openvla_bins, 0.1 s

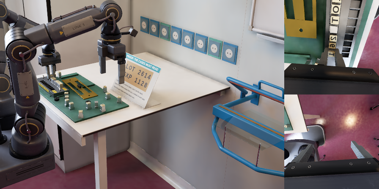R -107 -69 1328, -2 91 41, 60 34 -73, 110. L -501 -102 2068, -1 91 41, -81 23 -54, 17. Base. Camera 818, 1 -91 -41

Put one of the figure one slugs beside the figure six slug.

128 128 128 128 128 128 255 128 130 128 128 128 128 24 128 128 128
